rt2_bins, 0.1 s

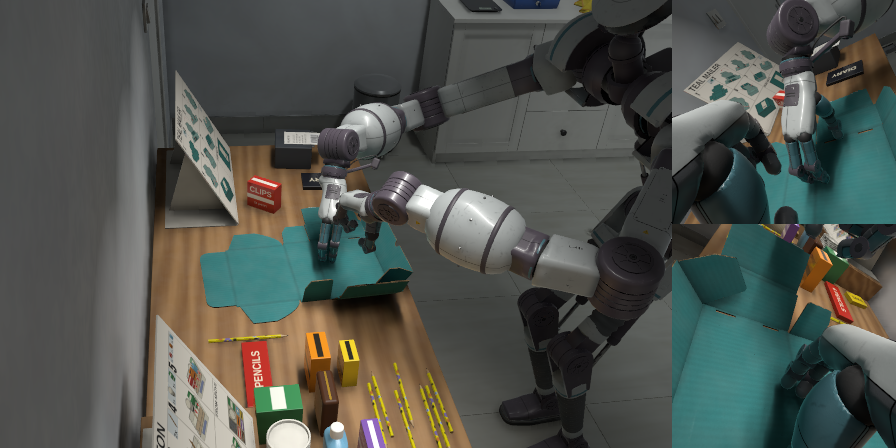R 772 -57 35, 0 0 -100, 41 91 0, 84, tips 21 5 153, 30 110 154, 6 110 155. L 772 100 163, 7 -16 -98, -37 91 -18, 23, tips 25 -28 133, 25 -88 135, 8 -55 92. Base. Camera 1208 1431 1147, -23 -79 -56, -97 24 7

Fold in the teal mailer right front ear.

0 128 128 128 128 128 128 73 128 128 128 128 128 128 128 128 128 128 128 128 128 128 128 205 128 128 129 128 128 130 128 128 128 128 128 128
